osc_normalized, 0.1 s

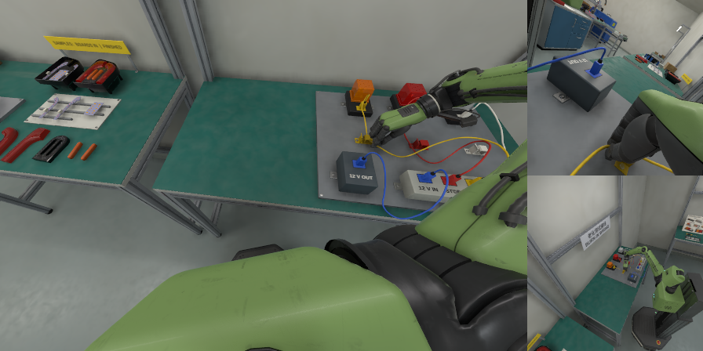R 413 -440 24, -4 18 -98, 12 98 17, 0, tips 14 38 126, 17 52 126, 7 44 68, -10 41 60. Base. Camera 115 -13 474, 48 -9 -87, -18 -98 0

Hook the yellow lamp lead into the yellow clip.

[-0.003, -0.010, 0.040, 0.016, 0.009, 0.009, 0.79, -0.001, -0.011, -0.004, -0.003, 0.009, -0.005, 0.000, 0.000, 0.000, 0.000, -0.003, 0.012, 0.000, 0.000, 0.000]
